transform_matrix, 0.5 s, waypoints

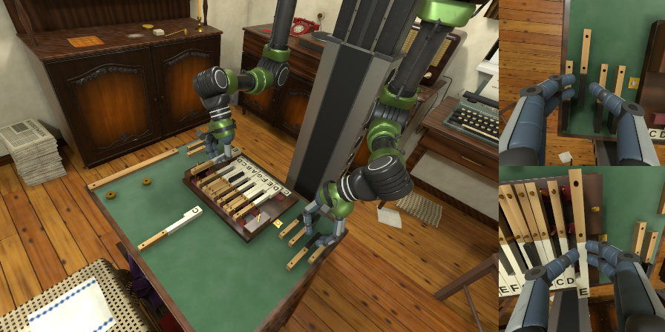R 442 -117 853, 5 -8 -99, -1 -100 8, 6, tips 0 -11 144, 12 13 146, -12 12 146. L 430 262 839, 30 3 -95, 0 -100 -3, 20, tips 0 19 145, 12 -18 147, -12 -18 146. Base. Camera 869 364 1397, -58 -47 -66, -70 71 11
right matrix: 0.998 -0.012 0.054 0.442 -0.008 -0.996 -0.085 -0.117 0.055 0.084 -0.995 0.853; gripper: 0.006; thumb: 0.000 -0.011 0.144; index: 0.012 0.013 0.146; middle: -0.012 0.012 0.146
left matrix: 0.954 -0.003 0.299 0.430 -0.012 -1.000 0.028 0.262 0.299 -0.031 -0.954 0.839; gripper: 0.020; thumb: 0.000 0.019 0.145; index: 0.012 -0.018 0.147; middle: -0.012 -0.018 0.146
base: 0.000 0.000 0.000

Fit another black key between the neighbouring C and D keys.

right matrix: 0.996 0.001 0.084 0.442 0.008 -0.996 -0.086 -0.117 0.084 0.086 -0.993 0.844; gripper: 0.000; thumb: 0.000 0.014 0.131; index: 0.012 -0.011 0.134; middle: -0.012 -0.011 0.133
left matrix: 0.994 -0.007 0.112 0.431 -0.007 -1.000 0.004 0.260 0.112 -0.005 -0.994 0.837; thumb: 0.000 0.018 0.145
base: 0.000 0.000 0.001
